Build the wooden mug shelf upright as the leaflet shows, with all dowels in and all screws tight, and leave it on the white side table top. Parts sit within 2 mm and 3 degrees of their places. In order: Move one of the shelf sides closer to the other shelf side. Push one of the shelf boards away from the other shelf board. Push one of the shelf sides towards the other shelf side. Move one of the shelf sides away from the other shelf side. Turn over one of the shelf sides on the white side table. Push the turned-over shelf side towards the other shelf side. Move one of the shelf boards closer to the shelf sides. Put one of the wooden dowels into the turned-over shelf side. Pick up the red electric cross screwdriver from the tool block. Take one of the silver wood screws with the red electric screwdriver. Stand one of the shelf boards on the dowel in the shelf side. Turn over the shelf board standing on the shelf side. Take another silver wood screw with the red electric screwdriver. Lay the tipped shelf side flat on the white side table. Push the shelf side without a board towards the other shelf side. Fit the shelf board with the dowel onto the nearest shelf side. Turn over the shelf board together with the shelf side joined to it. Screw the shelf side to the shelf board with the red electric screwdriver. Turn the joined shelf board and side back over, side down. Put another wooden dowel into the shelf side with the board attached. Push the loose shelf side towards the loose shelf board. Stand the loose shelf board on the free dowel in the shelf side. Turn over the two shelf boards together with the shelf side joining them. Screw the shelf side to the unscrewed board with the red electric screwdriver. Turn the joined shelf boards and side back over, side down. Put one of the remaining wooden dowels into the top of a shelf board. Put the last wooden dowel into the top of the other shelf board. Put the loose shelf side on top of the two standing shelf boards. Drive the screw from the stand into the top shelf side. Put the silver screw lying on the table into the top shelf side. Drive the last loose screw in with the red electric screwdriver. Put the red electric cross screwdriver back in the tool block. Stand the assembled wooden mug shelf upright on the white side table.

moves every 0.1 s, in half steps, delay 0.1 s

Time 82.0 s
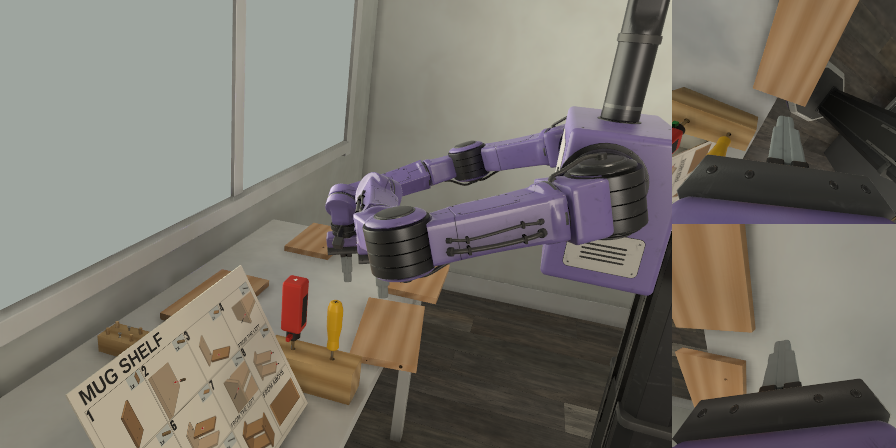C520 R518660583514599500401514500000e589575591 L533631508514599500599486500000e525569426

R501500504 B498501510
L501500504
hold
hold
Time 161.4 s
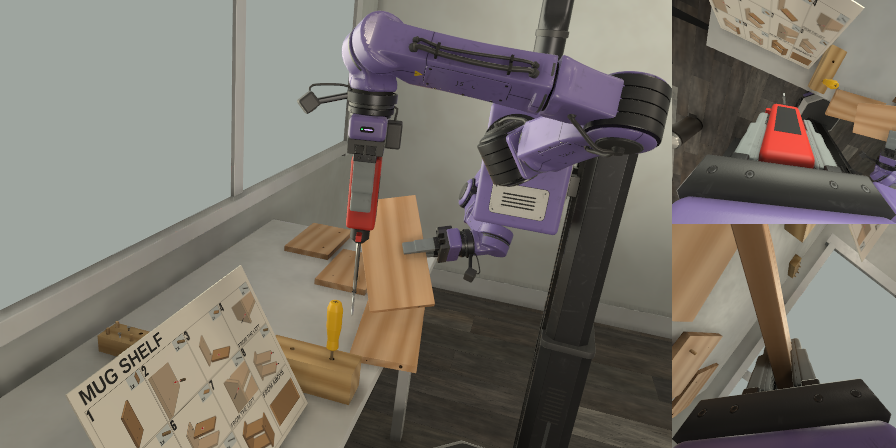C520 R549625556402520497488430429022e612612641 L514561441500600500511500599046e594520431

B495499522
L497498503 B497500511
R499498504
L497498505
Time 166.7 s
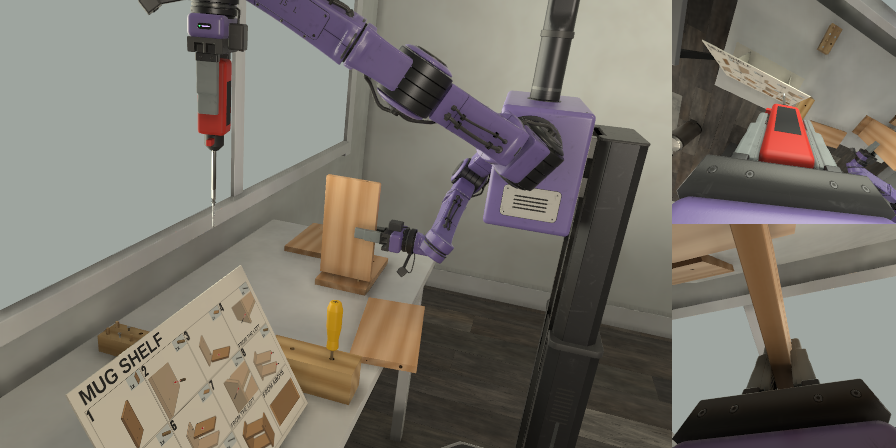C520 R523632606406500535465500406022e608601657 L455533457499600500506501600046e529518463

R498512501
R498520501
R498526501
R498528501
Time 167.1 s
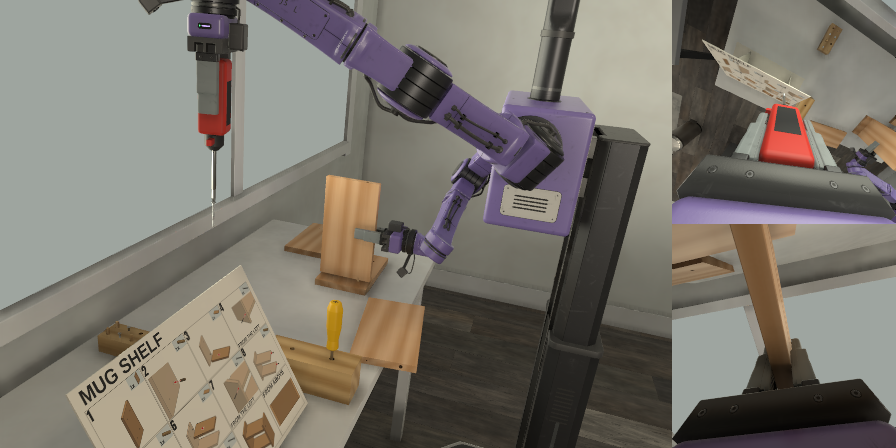C520 R523633606406500535465500406022e608601656 L455533457499600500506501600046e529518463

R498528501
R498530501
hold
hold
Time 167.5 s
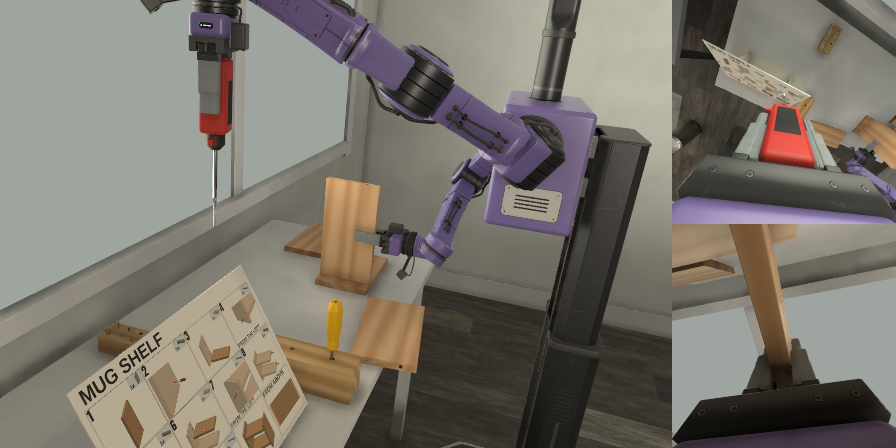C520 R523634606406500535465500406022e608601656 L455533457499600500506500600046e529518463

hold
hold
R499510503501500502500
R501500502
R500496500
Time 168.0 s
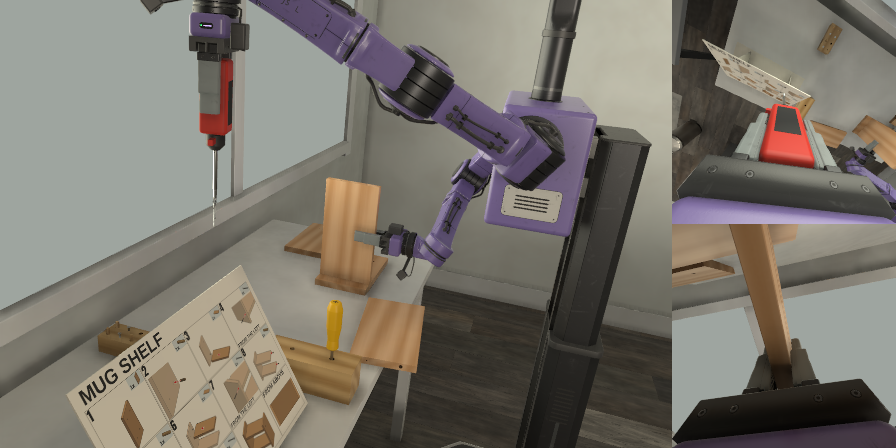C520 R523634606406499535465500406022e608602656 L455533457499600500506500600046e529518463

hold
hold
hold
hold
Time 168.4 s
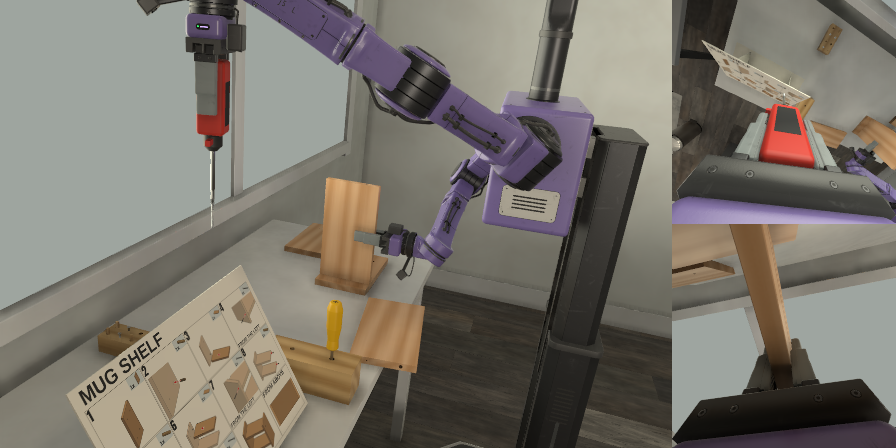C520 R523634606406500535465500406022e608602656 L454534457499600499506501600046e529518463

hold
R502498499503500503515
R500498500503500503512
R491502505
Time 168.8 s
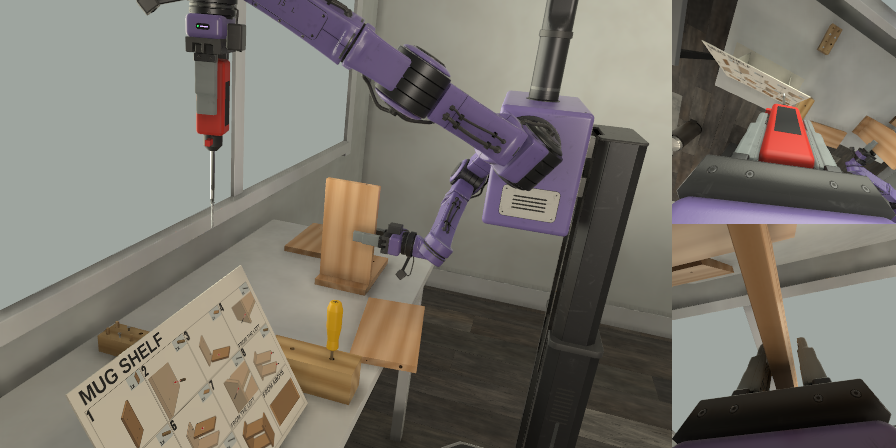C520 R523634605406498535465500406037e608602656 L454534457499600499506501600046e529518463

R478502509500498500500
R466500513
R465498514e488494502
R476498510
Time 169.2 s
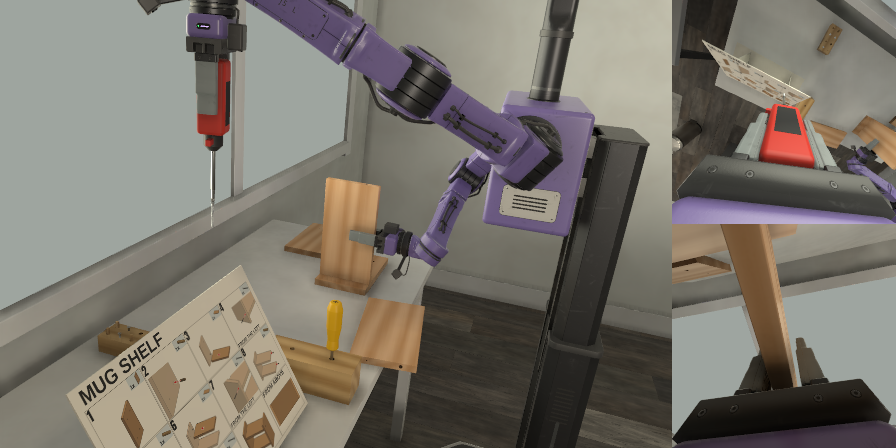C520 R519634607406498535465501406034e606601656 L454534457499600499506501600046e529518463

R487498506
hold
hold
hold
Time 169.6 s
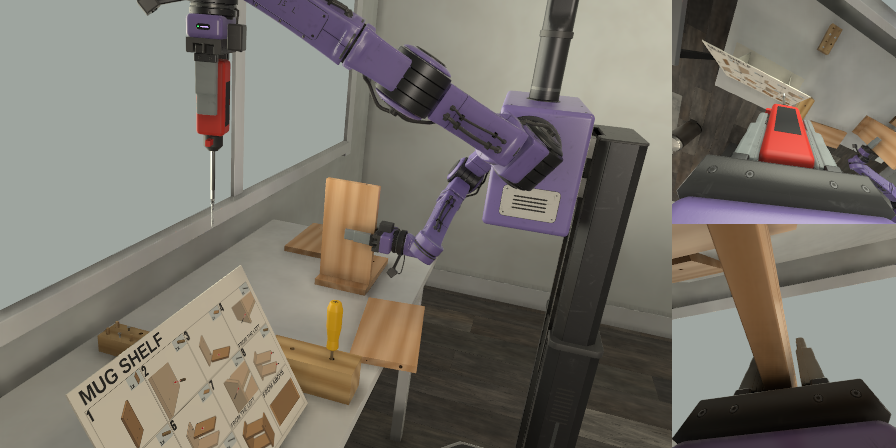C520 R517633608406498535465501406034e606601656 L454534457499600500506500600046e529518463

R500500500500500500466
hold
R502500499
hold
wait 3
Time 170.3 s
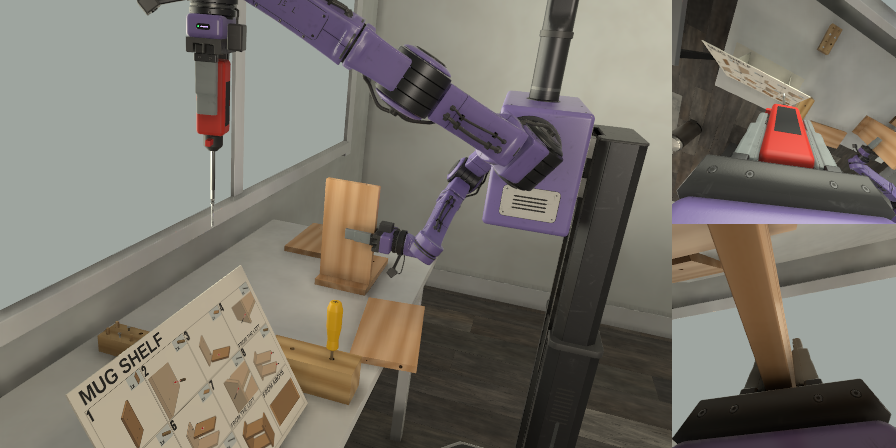C520 R517634608406498535465500406022e606601656 L454534457499600500506501600046e529518463

hold
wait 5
R500482500496502499500
R500462500491502499500
R500438500478506499500
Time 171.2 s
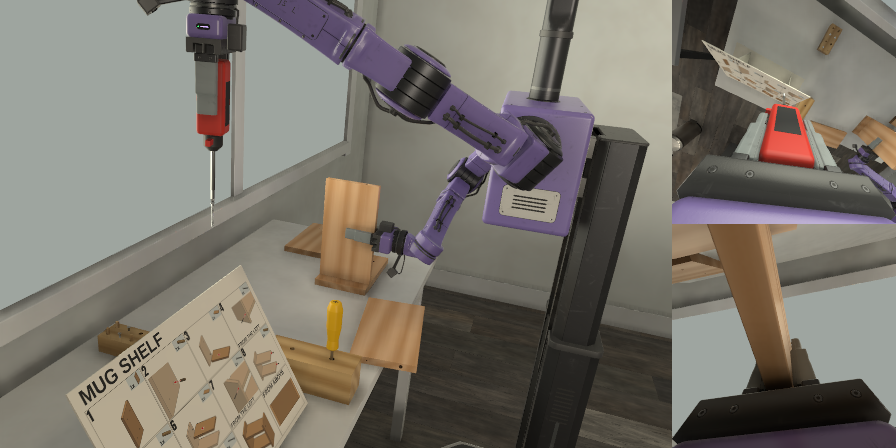C520 R517633608406499535465500406022e606601656 L454534457499600499506501600046e529518463

R500420500466510501500
R501404497461512503500e497488509
R503400497458514501500e496490506
R501402496456514502500e492494501
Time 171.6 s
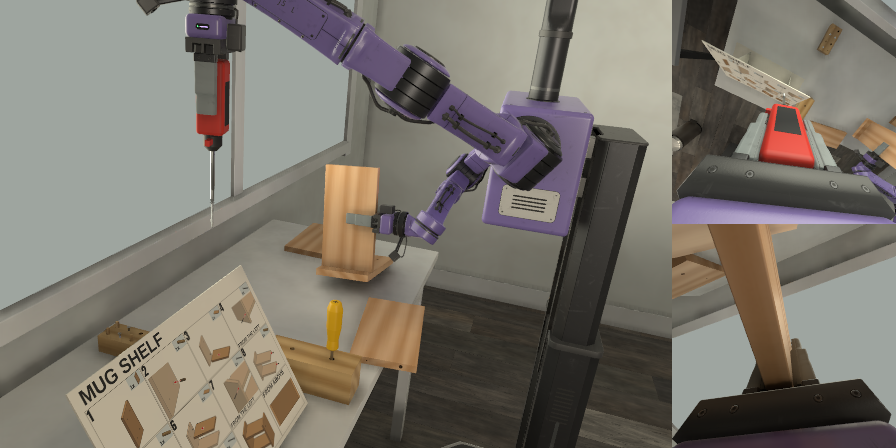C520 R517621608408509539460482410022e605598658 L454534457499600499506501600046e529518463

R500410494455514504500
R499424492455514504500
R499434490456514506500
R498446488456514506500
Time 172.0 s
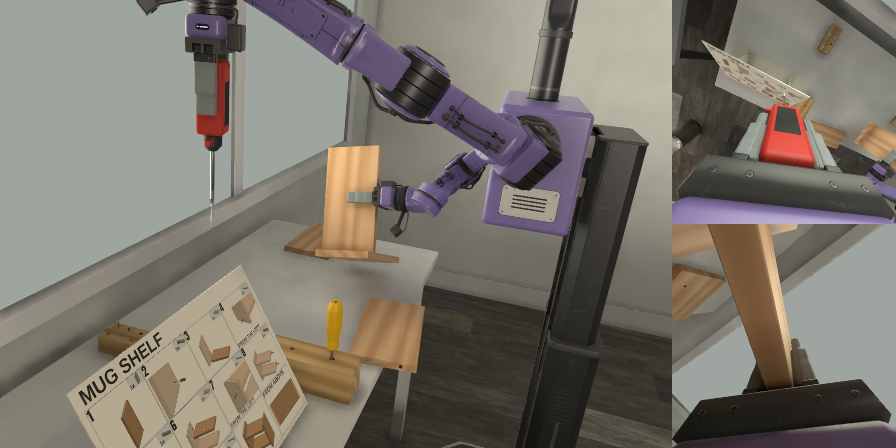C520 R517608607412519543453460421022e604597658 L454534457500600499506501600046e529518463

R497454486454514507500
R499466485454514507500e485512480
R499472484454514507500
R499480484454514507500
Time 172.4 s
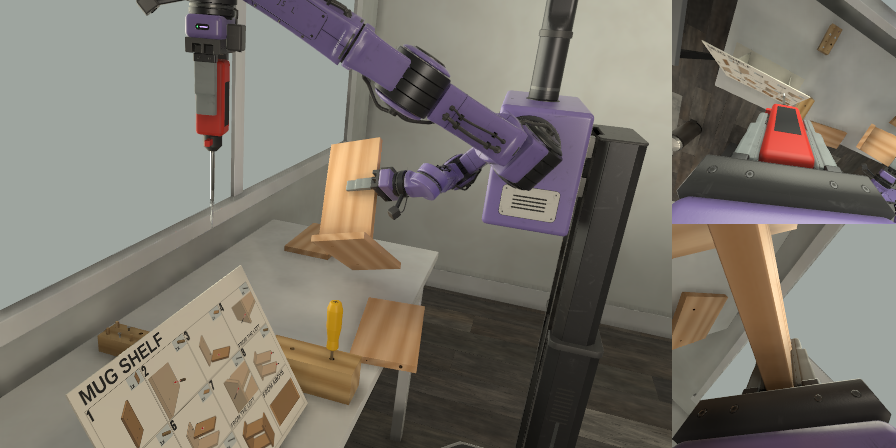C520 R516602605415528544449440439022e600598656 L454534457499600499506501600046e529518463

R498486482454512509500
R498496482453512510500
R497504480453512511500e501518478
R497510480453514511500e507522477
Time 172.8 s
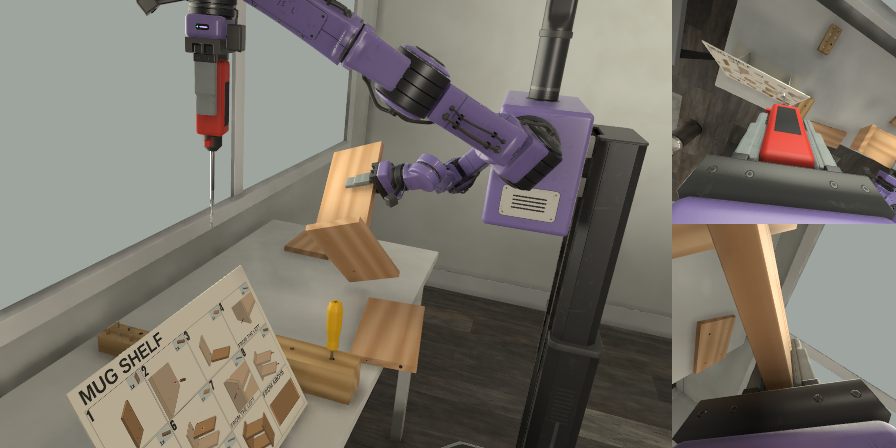C520 R515601602416536542448424460022e598600652 L454534457499600499506501600046e529518463

R497518478453514511500e511524475
R497524478452514514500e514522478
R496532476452512514500e517522482
R496540476453512516500e521524482
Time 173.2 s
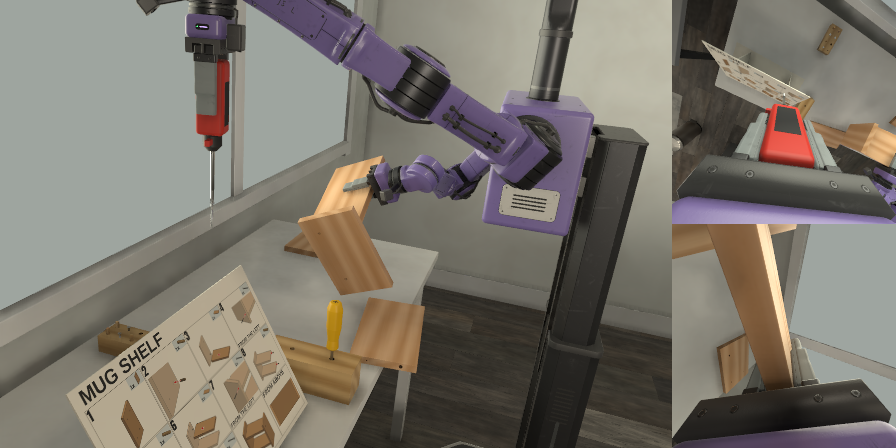C520 R514604599417540539451414486022e599604648 L454534457499600499506501600046e529518463

R496548476453512516500e526524483
R496552476453512518500e528522484
R496554476453512518500e530522484
R498554475453512518500
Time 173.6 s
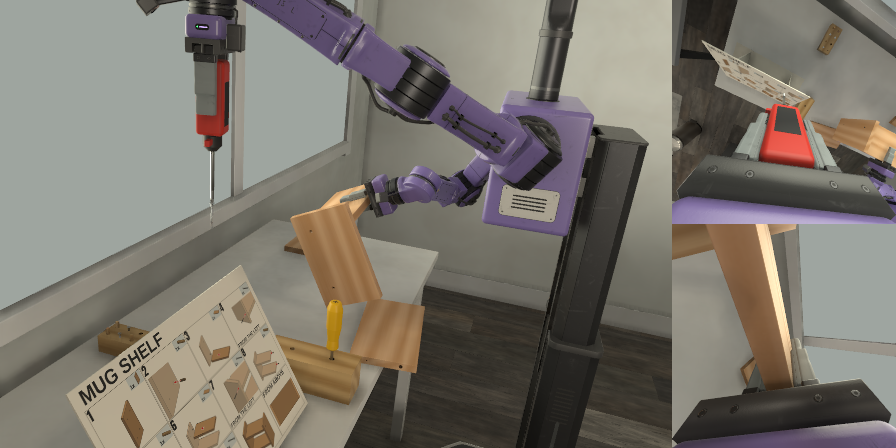C520 R512613595416542534459409512022e603607645 L454534457500600499506501600046e529518463

R498554475454512520500
R496550476454512520500
R496548476453512522500
R496542476453512522500e526516483
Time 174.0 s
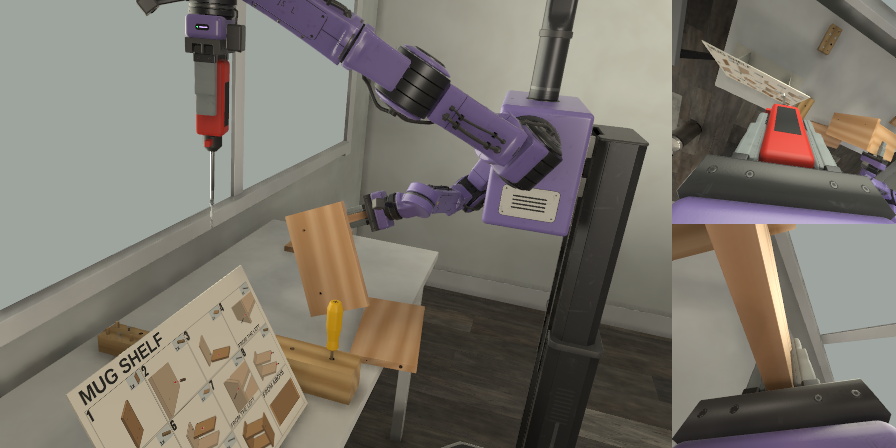C520 R511622591414542530470412536022e607610642 L454534457500600500506501600046e529518463

R496538476453512524500e526516483
R497534478456512525500e523516482
R497528478456512525500e520514483
R497522480456510527500e518512484
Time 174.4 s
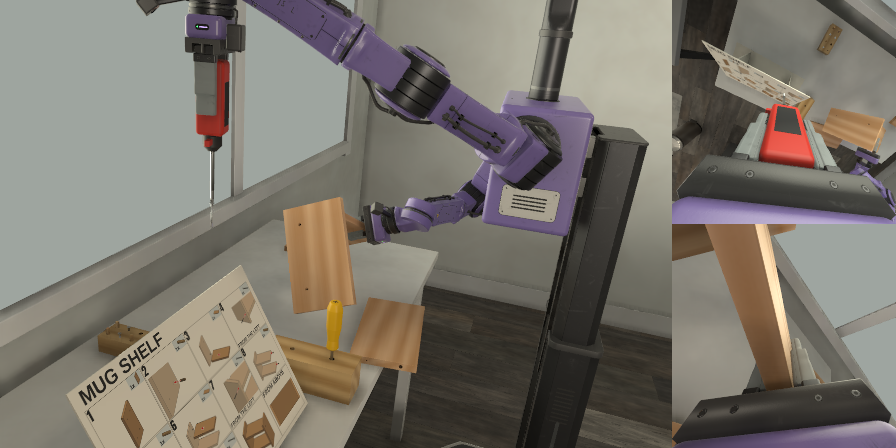C520 R509629588411538527484420558022e610613639 L454534457500600500506501600046e529518463

R496514480454510528500
R496510482455512530500
R496504482457512529500
R497500484457512529500
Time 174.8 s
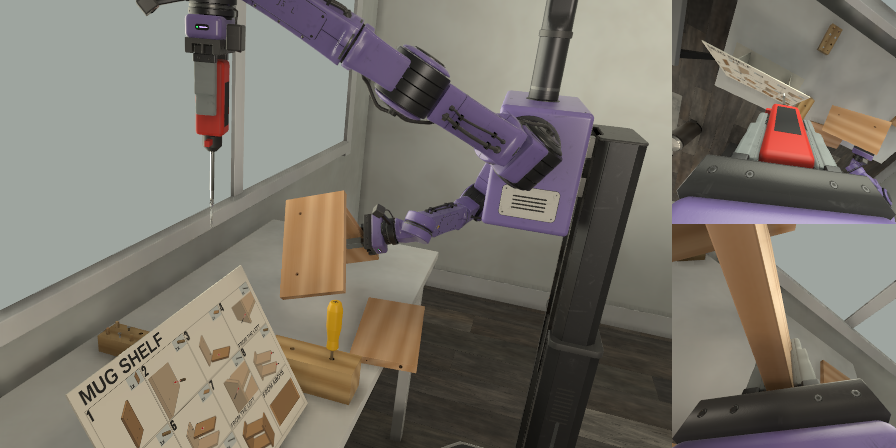C520 R508632585408530525499435576022e612615636 L454534457500600500506501600046e529518463

R497496486458512531500
R498492488458512531500e506508479
R499492490460512532500e505510477
R499494490460512532500e503508476
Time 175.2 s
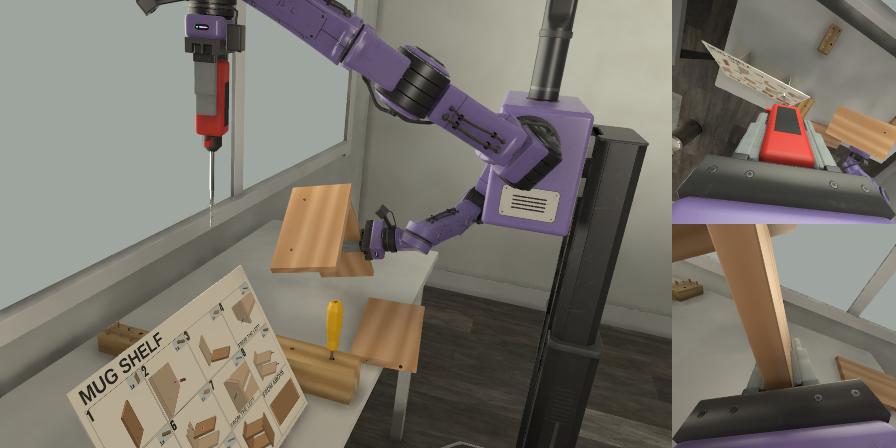C520 R507632583406521526514454588022e613616634 L454534457500600500506501600046e529518463

R499498492461514534500
R500502494461512534500
R501506496463512534500
R501510497465512533500
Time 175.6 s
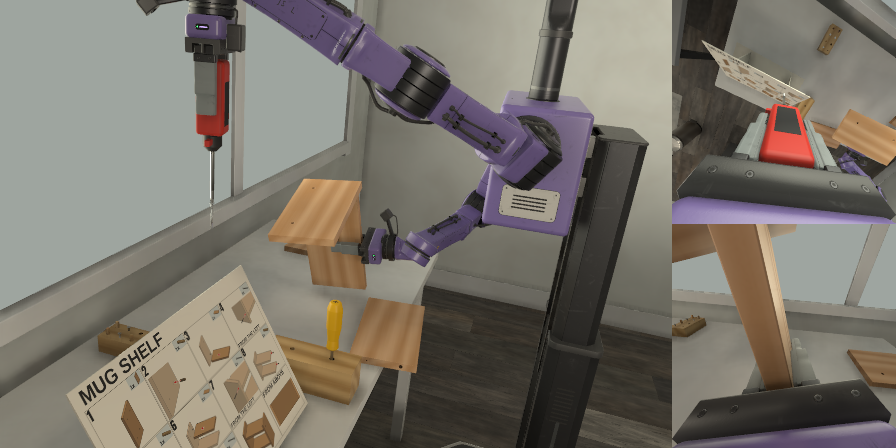C520 R507633582405509529527477594022e613617630 L454534457500600499506501600046e529518463

R502514499466512532500
R502524499477508525500e491506473
R503530501485504513500
R503526501
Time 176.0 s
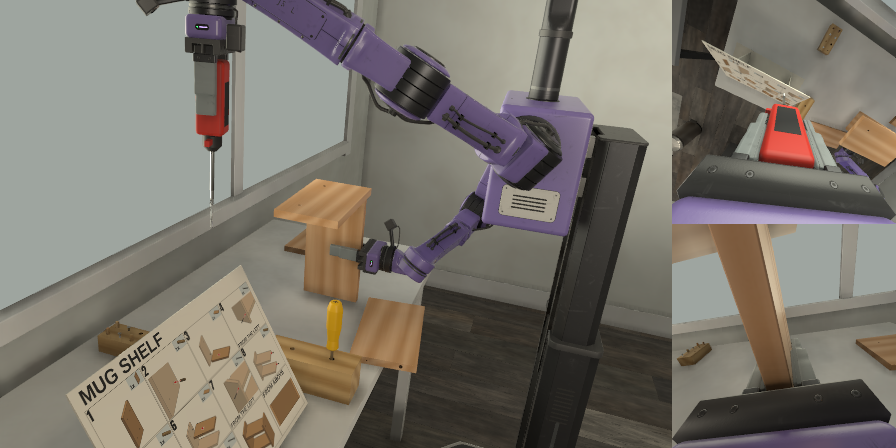C520 R506636581406499534534497594022e611618626 L454534457500600499506501600046e529518463

hold
hold
hold
hold
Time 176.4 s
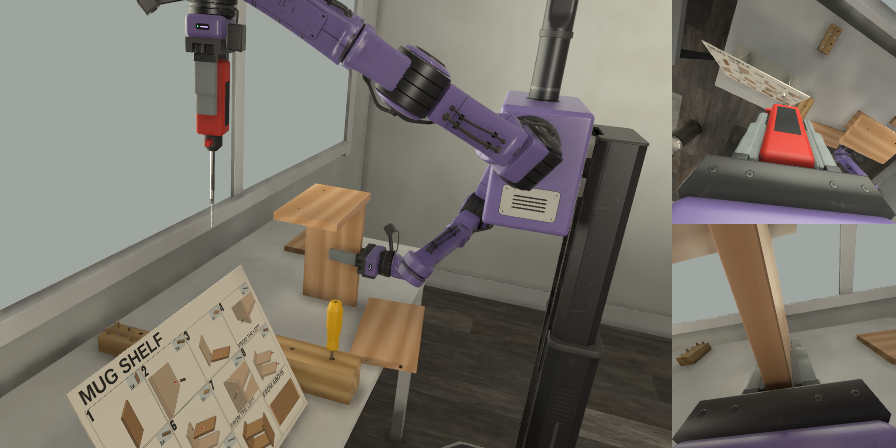C520 R506639582406500534534499594022e611618625 L454534457499600499506501600046e529518463

hold
L509478514503500497500
L517460526505498496500
L522448535505496496500
L522448535
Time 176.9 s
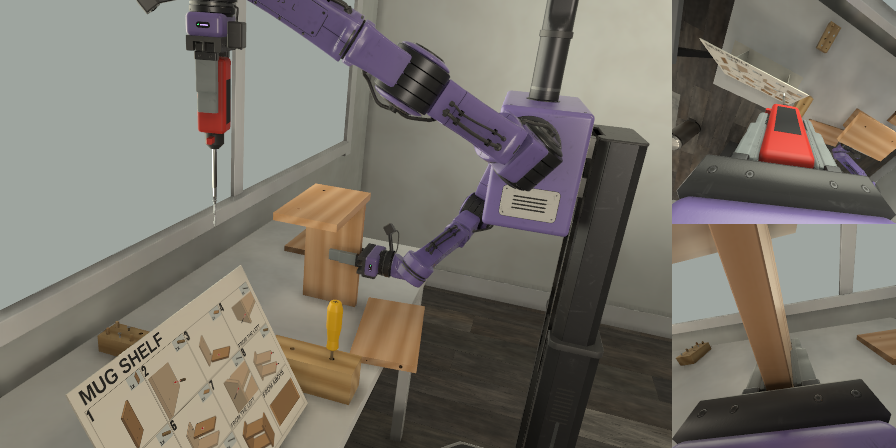C520 R506639581406500534534498594022e611618625 L455532459501600501506499600046e529516466

L522452533504496499500
L520456529505496496500
L525456542e516460530
L535454573506496498500e535450505
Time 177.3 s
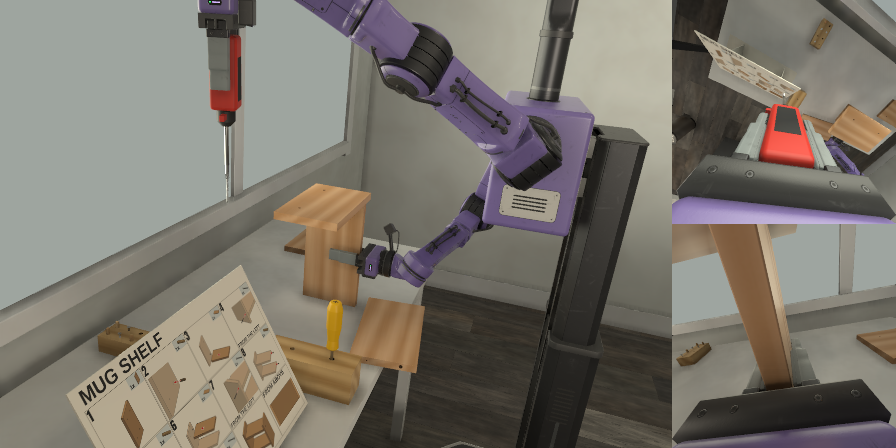C520 R506639582406500535535499594022e611618625 L458525464502600503504497600046e530510472

L546460605e551446481
L553474626504498499500
L556488635
L554502638
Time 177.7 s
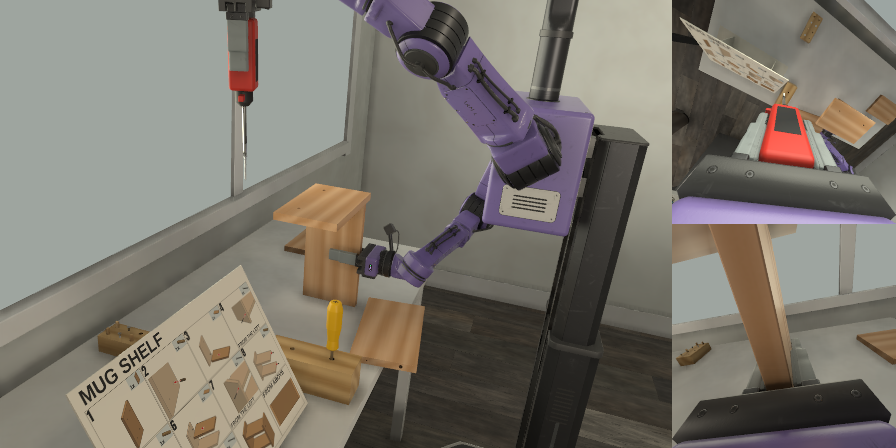C520 R506639582406500535535499594022e611618625 L464519478503600505502495600046e536502471

L553510638
L551516641500502500500
L551520641
L549522642499502503500
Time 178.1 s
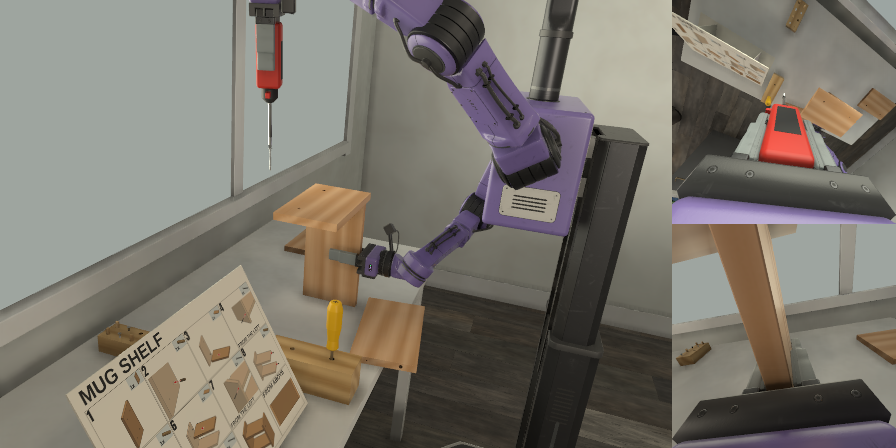C520 R506639582406500535535498594022e611618625 L471520500504600505502495600046e539501467

L549526640499502503500
L548528638499502503500
L547530636499502503500
L548530638499502503500
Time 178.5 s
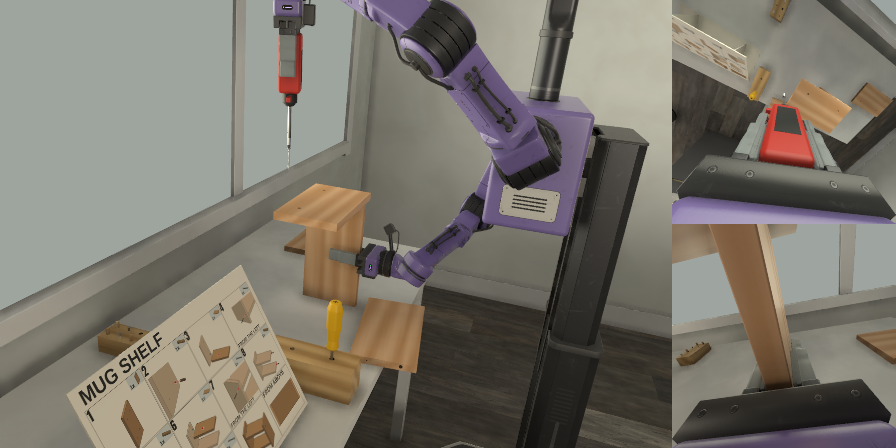C520 R506639582406500535535499594022e611618625 L479525522503600504503496600046e537502470

L548530638499502503500
L548530638499504503500
L548530638
L548530638499504503500
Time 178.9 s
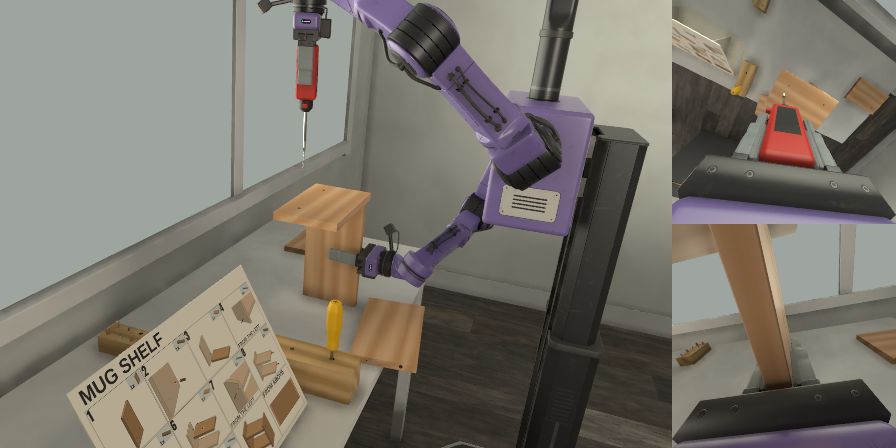C520 R506639582406500535535499594022e611618625 L486530544502600502504498600046e533503479

L546530637
L547530636499502503500
L543532629499502503500
L541534617
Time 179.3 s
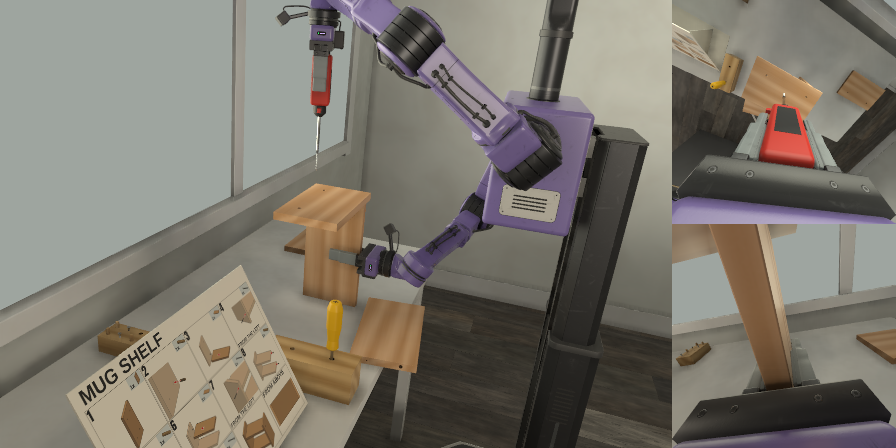C520 R506639582406500535535499594022e611618625 L493535565501600501505499600046e530505494

L534540594
L523548564
L512546536
hold
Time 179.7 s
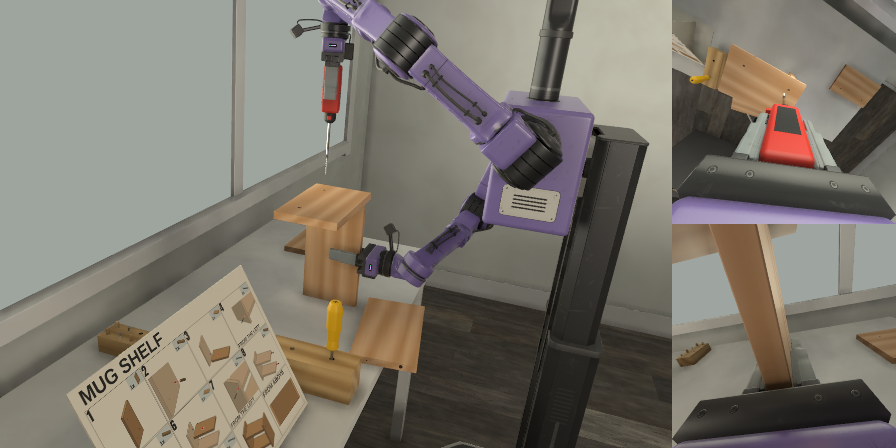C520 R506639582406500535535499594022e611618625 L499542582500600499506501600046e530507506

hold
L503502501
hold
hold
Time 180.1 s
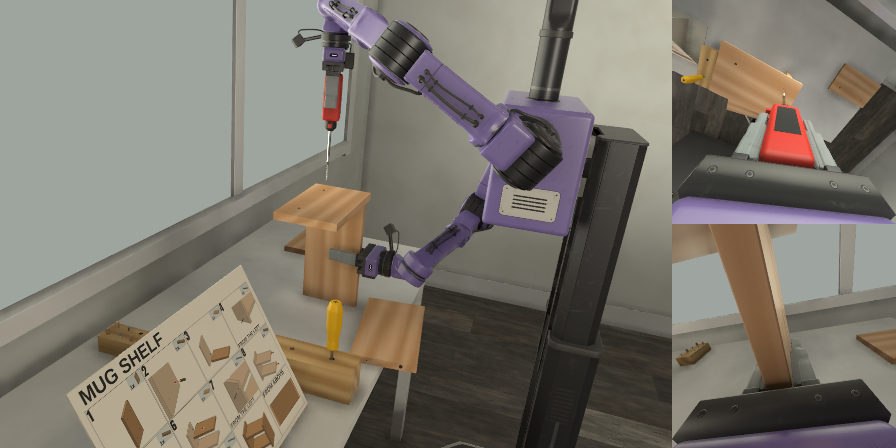C520 R506639582406500535535499594022e611618625 L499546584500600500506500600046e528510507

hold
hold
L495510497498502501500
L491522499
L491528499
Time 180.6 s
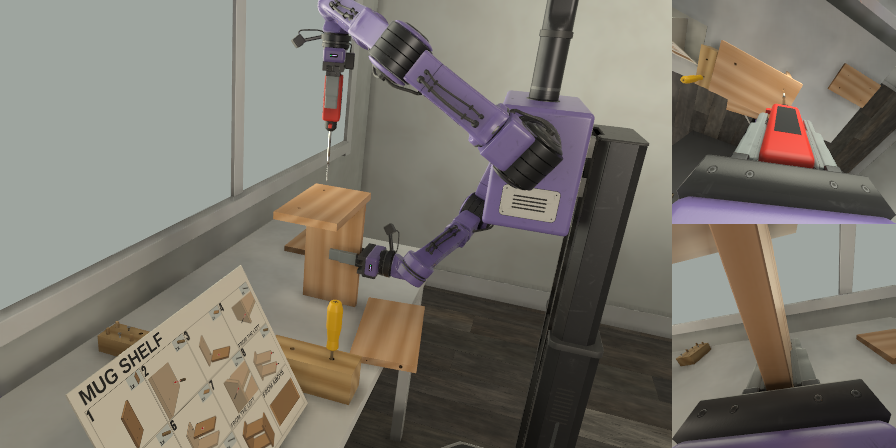C520 R506639582406500535535499594022e611618625 L499546584500600500506500600046e528510507

L496526499
L499520498
L502516499
L504514499
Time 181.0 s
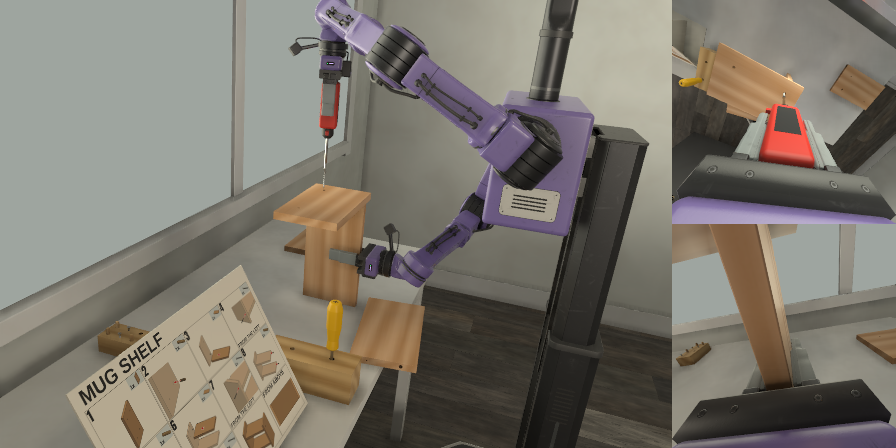C520 R506639582406500535535499594022e611618625 L498551584500600499507501600046e527512507

L502514499
L502516499
L502520499
L500526500
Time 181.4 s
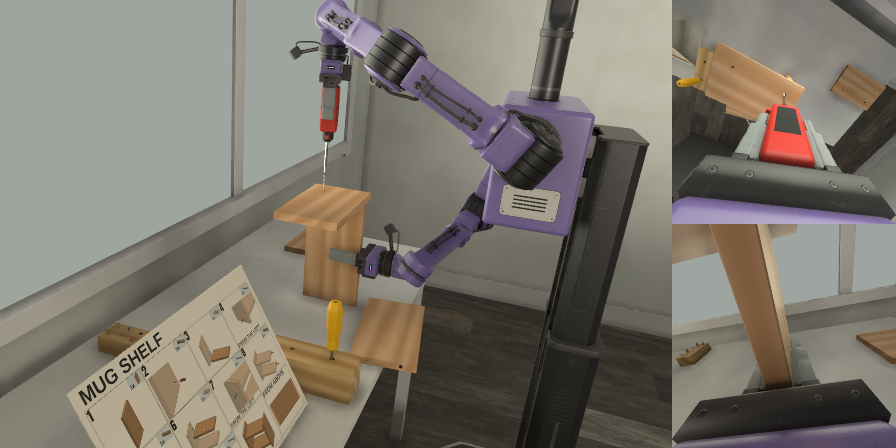C520 R506639582406500535535499594022e611618625 L498553584500600500507500600046e526513506

L498532501
L498536501
L496540501
L492540501
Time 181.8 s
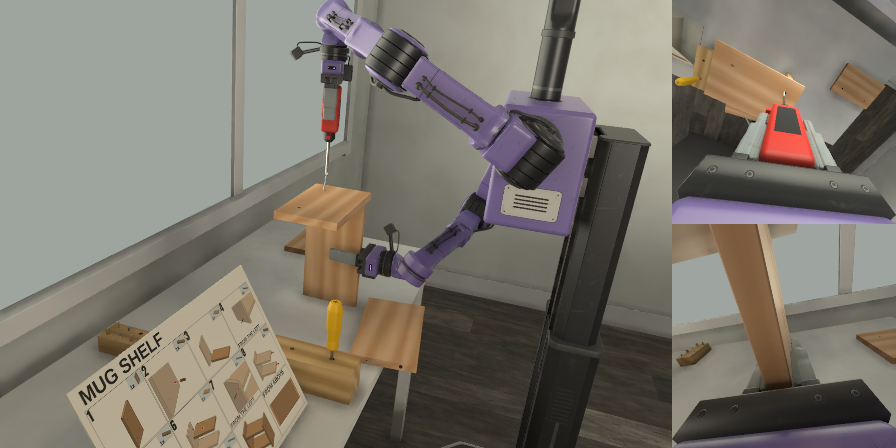C520 R506639582406500535535499594022e610618625 L499553584501600500507500600046e526513506

R502500499499500503500
hold
hold
hold
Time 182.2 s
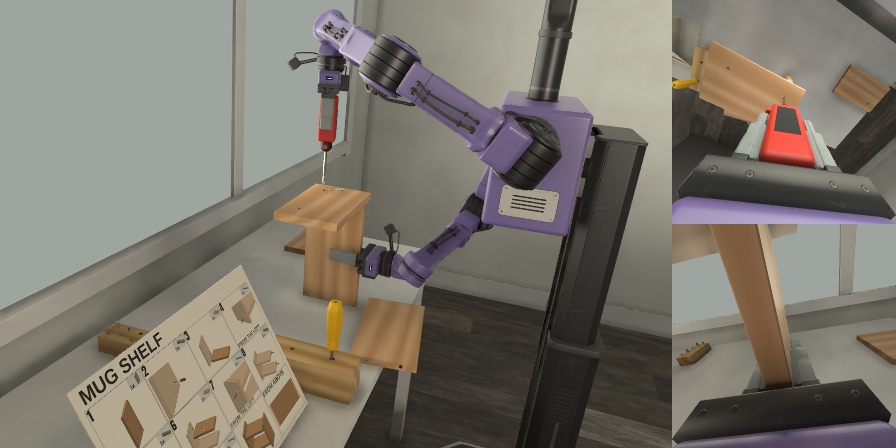C520 R506639582406499534534499594022e611618625 L498559584500600499507501600046e524515505

hold
hold
hold
L502498499
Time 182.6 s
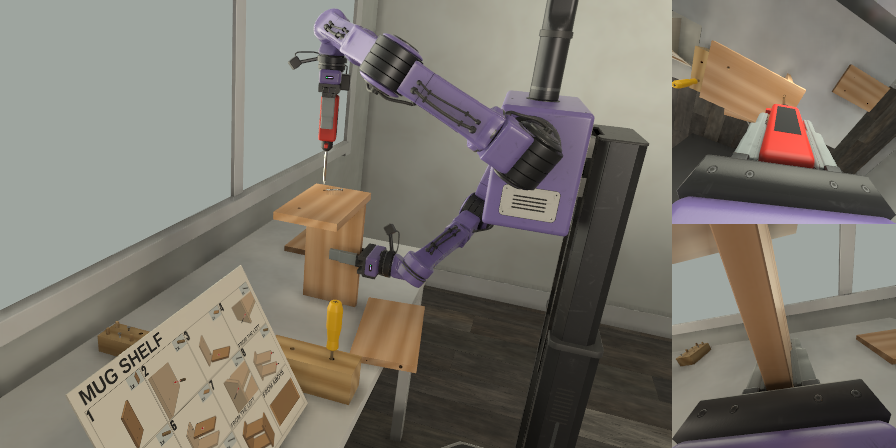C520 R506639582406499535535499594022e611618625 L498558584500600499507501600046e524515505

hold
L499498498
hold
hold
hold
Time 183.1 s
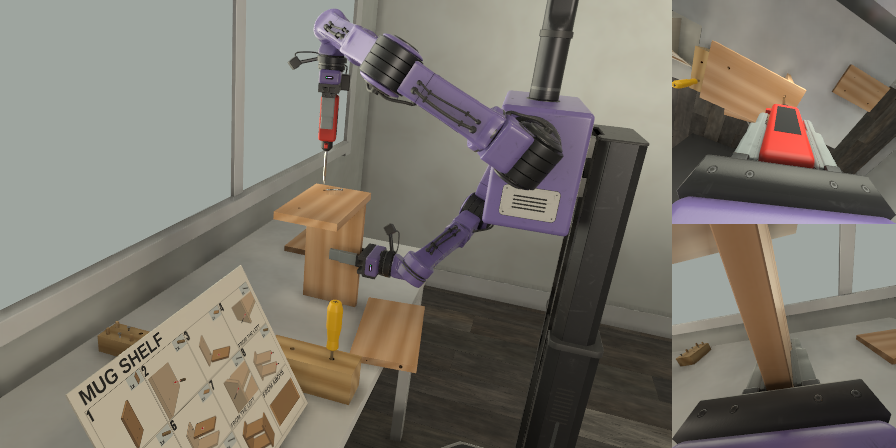C520 R506639582406499535535499594022e611618625 L498558583500600499507501600046e524515505

hold
L500504500
L500510500
L502514499
L502516499
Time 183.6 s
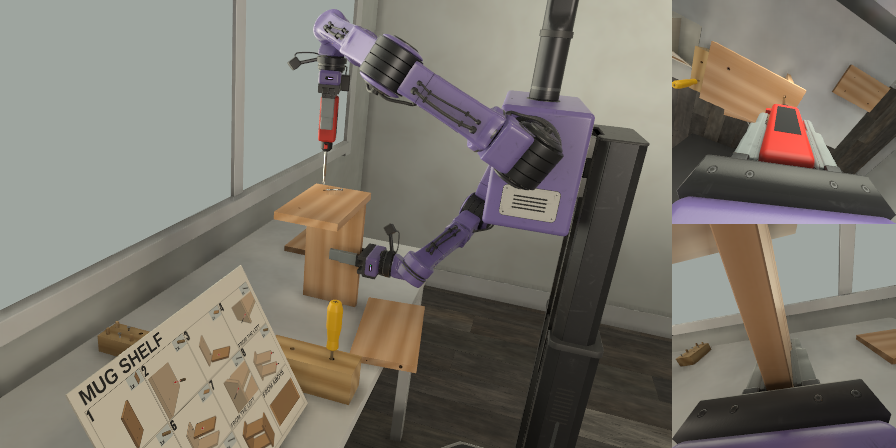C520 R506639582406499535535499594022e611618625 L498559583500600499507501600046e524516505

L503514501
L503514501
L502514499
L502514499
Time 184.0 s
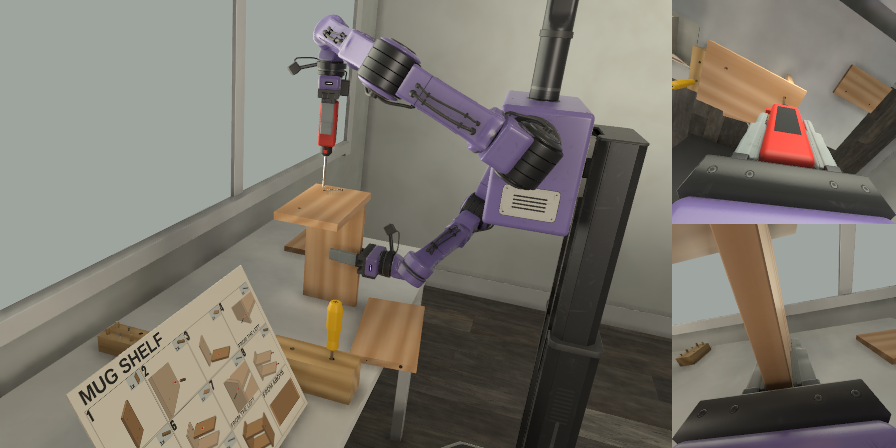C520 R506639582406499535535499594022e611618625 L498562584500600499507501600046e523517504

L500514500
L499518498
L500522500
L497524499
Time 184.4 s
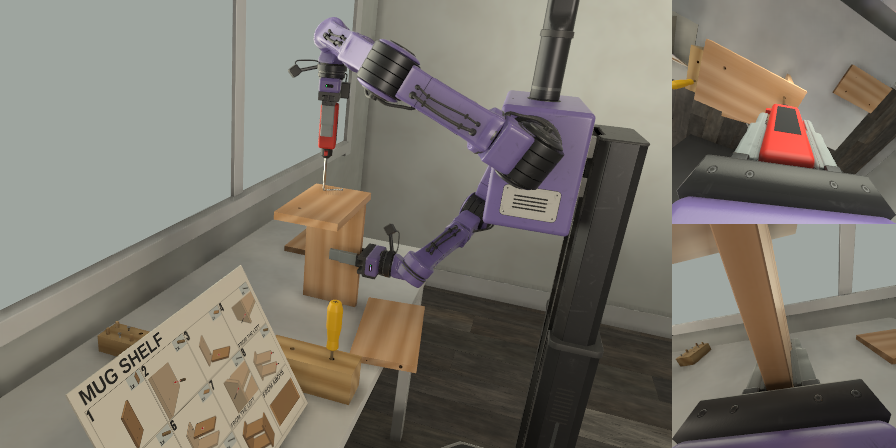C520 R506639582406499535535499594022e611618625 L498563584500600500507500600046e523518504

L497524499
L497522499
L497524499
L496526499
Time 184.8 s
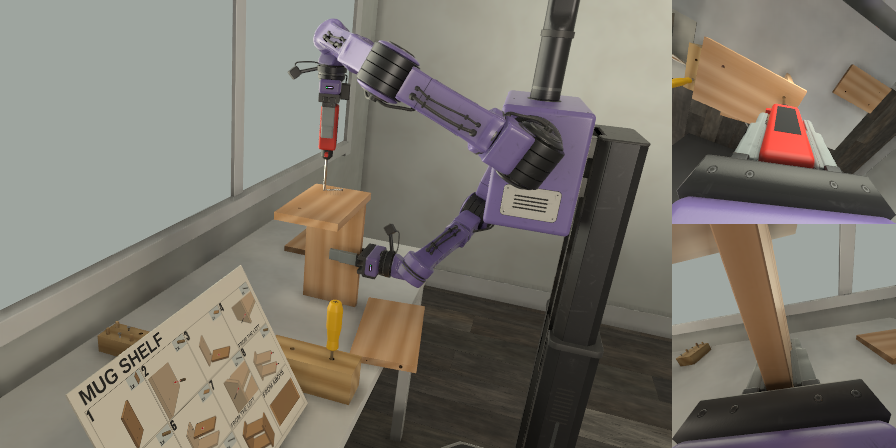C520 R506639582406499535535499594022e610618625 L498564584500600501506499600046e523518504

hold
hold
hold
L496526499
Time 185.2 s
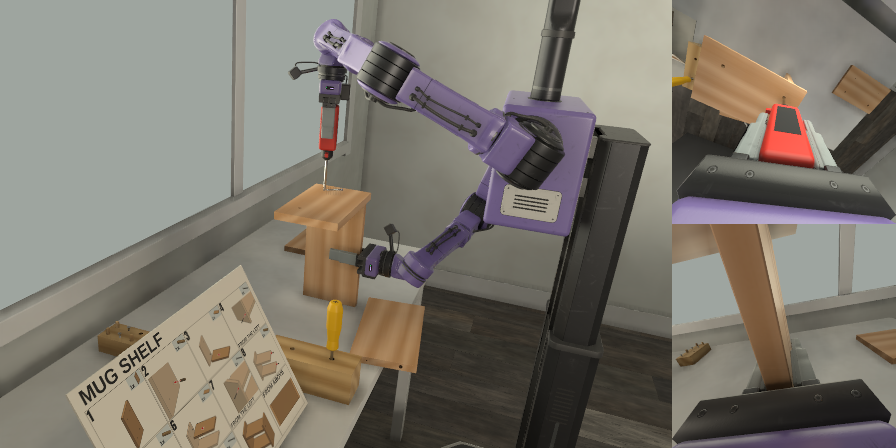C520 R506639582406499535535499594022e610618625 L498564584500600501505499600046e522519504

hold
L496528499
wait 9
L496528499
hold
hold
hold
hold
hold
hold
hold
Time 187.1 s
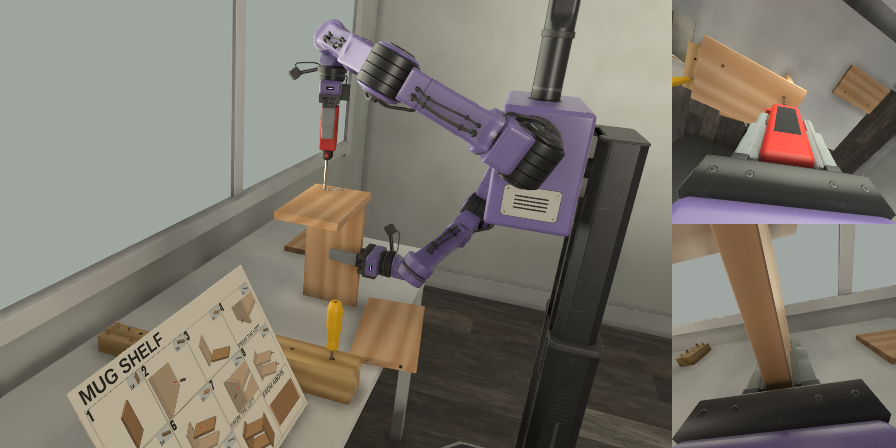C520 R507639582406499535535499594022e610618625 L499564584500600501505499600046e522519504

L496530499
hold
L496528499
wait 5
L495530497
hold
L495528497
hold
hold
hold
